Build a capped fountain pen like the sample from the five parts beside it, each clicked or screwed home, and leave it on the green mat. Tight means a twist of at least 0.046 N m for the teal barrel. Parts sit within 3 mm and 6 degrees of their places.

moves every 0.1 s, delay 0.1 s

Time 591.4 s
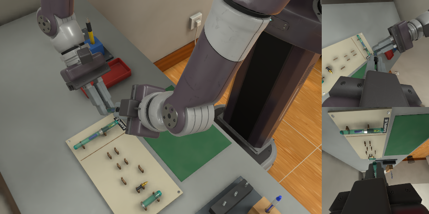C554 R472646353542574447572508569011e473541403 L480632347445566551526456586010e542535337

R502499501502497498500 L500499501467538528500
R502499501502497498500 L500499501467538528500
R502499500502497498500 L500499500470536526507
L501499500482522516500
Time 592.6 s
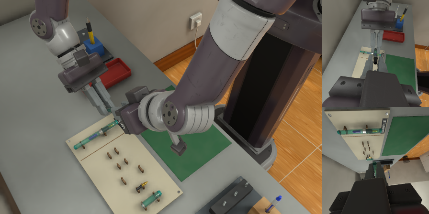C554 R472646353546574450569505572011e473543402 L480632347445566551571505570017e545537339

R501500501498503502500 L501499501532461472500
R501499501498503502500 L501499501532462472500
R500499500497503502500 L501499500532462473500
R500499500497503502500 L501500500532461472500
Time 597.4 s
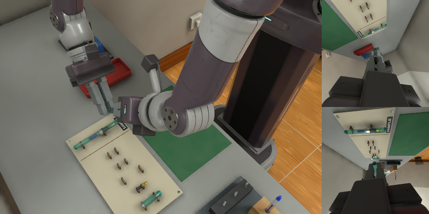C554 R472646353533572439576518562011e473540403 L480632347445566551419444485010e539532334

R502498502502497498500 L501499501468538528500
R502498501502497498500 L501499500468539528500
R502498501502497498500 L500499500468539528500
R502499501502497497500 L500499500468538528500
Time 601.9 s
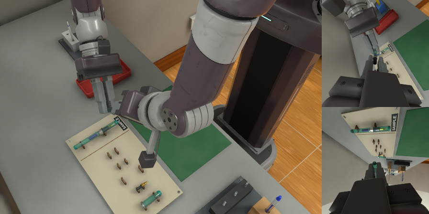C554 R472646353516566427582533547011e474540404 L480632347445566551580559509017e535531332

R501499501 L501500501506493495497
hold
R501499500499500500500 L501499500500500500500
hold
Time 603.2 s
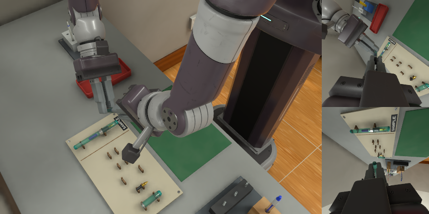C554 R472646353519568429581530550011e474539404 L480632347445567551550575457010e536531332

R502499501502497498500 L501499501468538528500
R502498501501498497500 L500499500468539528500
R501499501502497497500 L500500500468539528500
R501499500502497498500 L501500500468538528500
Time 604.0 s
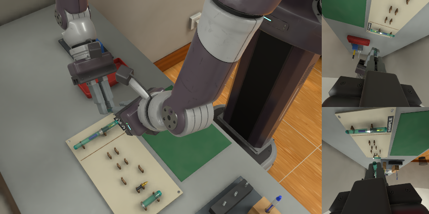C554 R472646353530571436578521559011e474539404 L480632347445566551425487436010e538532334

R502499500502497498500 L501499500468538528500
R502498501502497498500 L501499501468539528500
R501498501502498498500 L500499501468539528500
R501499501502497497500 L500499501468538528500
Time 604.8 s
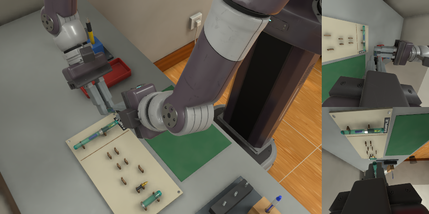C554 R472646353540573444573511567011e473541403 L480632347445566551480430569010e542535337

R501498501502497498500 L500499501467539528500
R502499501502497498500 L500500501468539528500
R502499501502497498500 L501500500468538528500
R502498500502497498500 L500499500468538528500
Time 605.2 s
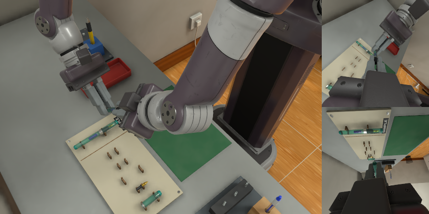C554 R472646354544574449571507570011e473542403 L480632348445567551551478583010e545537338

R502499501502497498500 L500500500468538528500
R502499501502497498500 L500500501470536526500
L500499501481522516500
R502499501500499499500 L500499501493507506500
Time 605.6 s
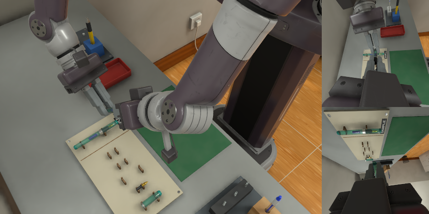C554 R472646354548574453568503573011e473543402 L480632347445567551583536542010e548539341

hold
hold
R501499500 L500499500500500500512
hold
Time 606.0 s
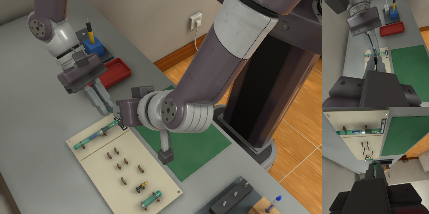C554 R472646354548574453568502573011e473544402 L480632348445567550583539539010e548540341

hold
hold
L502499500
L504497499
Re500501500 L506494496e501494496
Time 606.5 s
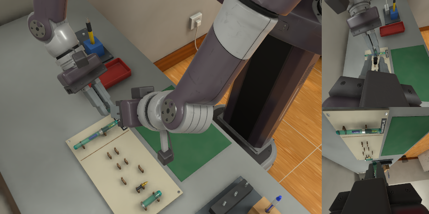C554 R472646354549574453568502573011e473544402 L480632347445567550583539539022e548540341

R501498500499498502500 L509491493501498498500
R501498499496495504500 L511491490502496495500
R501498498492490507500 L512498488504492489500
R500497497488484511500 L510506486507486482500
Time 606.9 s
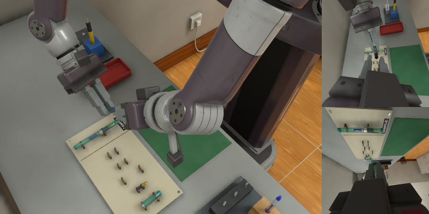C554 R472646353548574453563508577011e473543402 L484629343447569549584533544022e550536339

R500497496485480515500 L509511486507482478500
R500497496484479516500 L508513486506480477500
R500497497483478517500 L509514486505478477500
R500497497483478517500 L509514486504477477500
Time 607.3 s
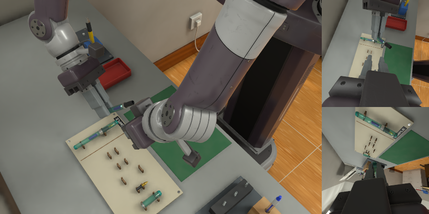C554 R472645351546574450532538587011e474543401 L488634336459580543573501568022e547534336

R500496496484478518500 L508514486502476478500
R500496496484478518500 L508515486500475480500
R500497496484477518500 L509514485499474482500
R500497496485478518500 L509513485499473483500
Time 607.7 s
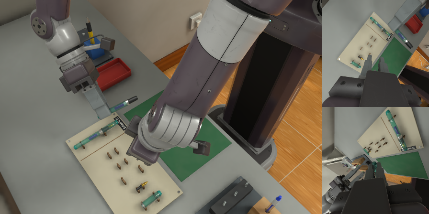C554 R472643349543573447489562577011e475541401 L491641330473591532540480590022e542534335

R501497497488482515500 L508514487498473484500
R501498498491487511500 L507515489496473485500
R500498499494492507500 L505517492495472486500
L504520496494472487500
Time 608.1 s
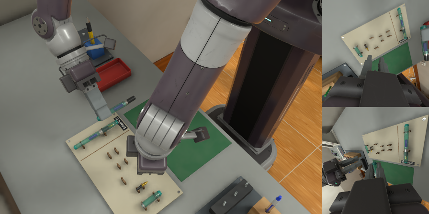C554 R471643348541573446458568560011e475541401 L494648323486597519495480598022e538536334

L503522498493471489500
L502523499492472491500
L502523499493476493500
L502521499494481495500
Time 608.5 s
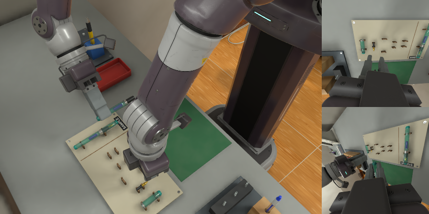C554 R471643348541573445456568559011e475541401 L495659322497600505453494588022e531543337

L502514500497489498500
L501507501499496500500
L501502501
L501500500
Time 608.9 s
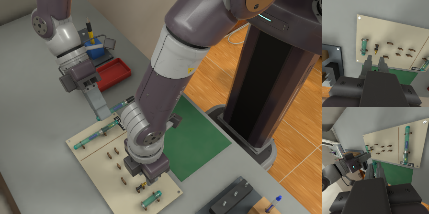C554 R471643348541573446456568559011e475541401 L495665322500600500441500581022e529549338

L501499500500499500500
hold
hold
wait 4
L501503501
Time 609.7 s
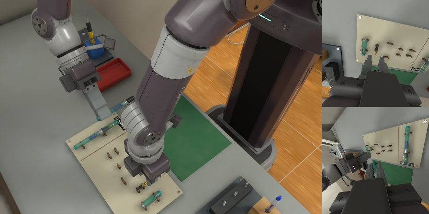C554 R471643348541573446456568559011e475541401 L495665322500600500440500580022e529549338

L501507501
L501511500
L501514500
L501514501
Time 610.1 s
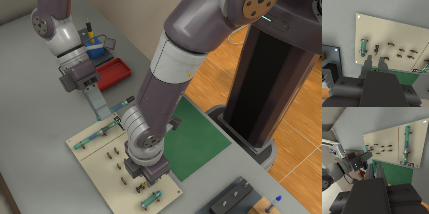C554 R471643348541573445456568559011e475541401 L495668322500600500440500580022e528552338

L501511501
L501505500
L501501500
hold
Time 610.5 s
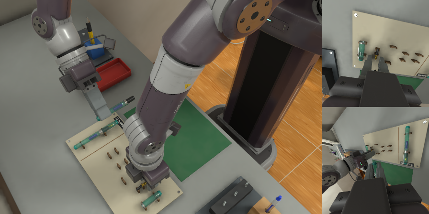C554 R471643348541573446456568559011e475541401 L495673322500600500440500580022e528556337

hold
L500499501500500500478
hold
hold
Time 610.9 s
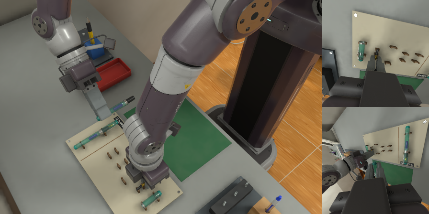C554 R471643348541573446456568559011e475541401 L495673322500600500440500580005e527557337

hold
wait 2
L501495500
L501491501
L502484506501500501500
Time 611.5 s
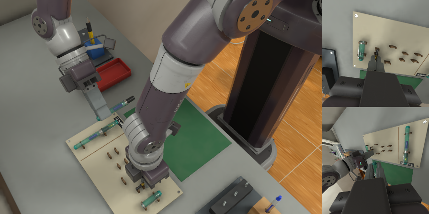C554 R471643348541573446456568559011e475541401 L495672322500600500440500580005e528556338

L502478512502500502500
L503474525504500503500
L504472537507500505500
L505470545509499506500
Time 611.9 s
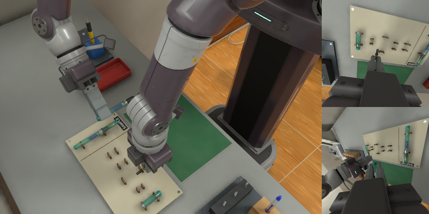C554 R471643348541573446456568559011e475541401 L496662330496600505440494580005e529546340

L506470548510499507500
L506470549511500507500
L505470548511500507500
L504475541509500506500
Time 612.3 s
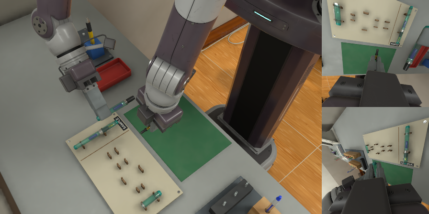C554 R471643348541573446456568559011e475541401 L498649351485597519441476577005e535533349

L504481531507500505500
L502489518
L501496507502500501500
hold
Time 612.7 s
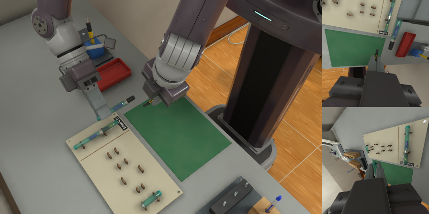C554 R471643348541573445456568559011e475541401 L500642363479594527443466575005e541527355

hold
hold
hold
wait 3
L497498505
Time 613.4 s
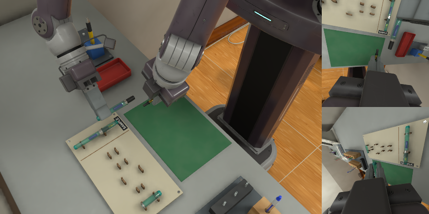C554 R471643348541573445456568559011e475541401 L500642363479594527443466574005e542527355

L493497511500501500500
L491497513501501499500
L491497512501501499500
L494498509
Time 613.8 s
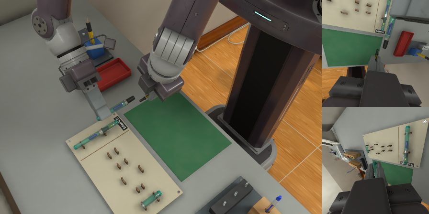C554 R471643348541573446456568559011e475541401 L497642366480594528443466575005e539527358

L497498505
L497498501
L497499498
L497500497
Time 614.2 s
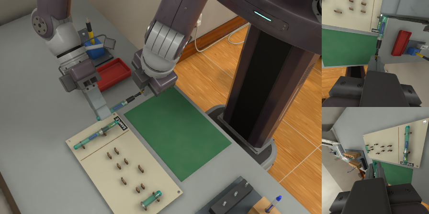C554 R471643348541573445456568559011e475541401 L495641369481594528443466575005e538527359

L497500497
L498499498
hold
hold
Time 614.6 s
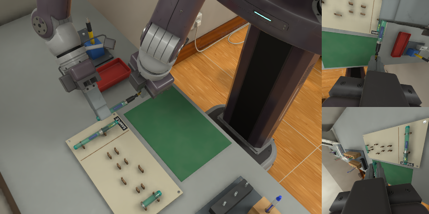C554 R471643348541573446456568559011e475541401 L493641368481594528443466575005e537527358

L499499498
L496499496
L493499494
L493499494
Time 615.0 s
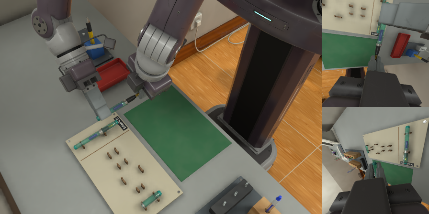C554 R471643348541573445456568559011e475541401 L492641366481594528443466575005e536528358

R503500501500499500500 L493499495500500501500
L495499496
hold
L496497497
